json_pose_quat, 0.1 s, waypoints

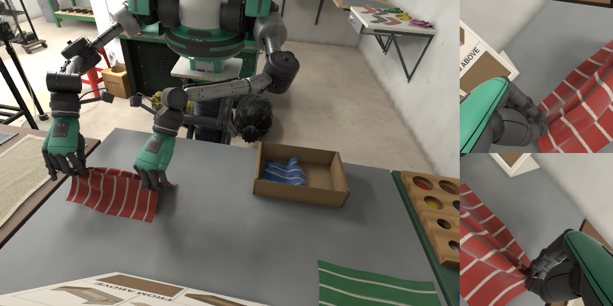R 643 -183 870, -1 -1 -100, 97 23 -2, 0, tips 15 37 125, 21 52 126, 4 51 126, -12 47 121, -28 90 109. L 646 20 870, 0 -1 -100, -97 22 0, 0, tips 15 -39 126, 21 -52 126, 4 -52 126, -12 -47 122, -27 -49 110. Base. Camera 1057 269 1357, -76 -10 -65, -18 98 5
{"right": {"position": [0.643, -0.183, 0.870], "rotation": [0.001, -0.620, -0.784, 0.010], "gripper": 0.000, "thumb": [0.015, 0.037, 0.125], "index": [0.021, 0.052, 0.126], "middle": [0.004, 0.051, 0.126], "ring": [-0.012, 0.047, 0.121], "little": [-0.028, 0.090, 0.109]}, "left": {"position": [0.646, 0.020, 0.870], "rotation": [0.002, 0.623, -0.782, 0.002], "gripper": 0.000, "thumb": [0.015, -0.039, 0.126], "index": [0.021, -0.052, 0.126], "middle": [0.004, -0.052, 0.126], "ring": [-0.012, -0.047, 0.122], "little": [-0.027, -0.049, 0.110]}, "base": [0.000, 0.000, 0.000]}

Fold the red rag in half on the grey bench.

{"right": {"position": [0.643, -0.183, 0.873], "rotation": [-0.001, -0.619, -0.785, 0.008], "thumb": [0.016, 0.055, 0.119], "index": [0.020, 0.041, 0.122], "middle": [0.005, 0.046, 0.124]}, "left": {"position": [0.646, 0.020, 0.873], "rotation": [0.004, 0.622, -0.783, 0.000], "thumb": [0.017, -0.058, 0.119], "index": [0.020, -0.040, 0.122], "middle": [0.004, -0.047, 0.124], "ring": [-0.012, -0.048, 0.122], "little": [-0.028, -0.049, 0.110]}, "base": [0.000, -0.001, 0.000]}
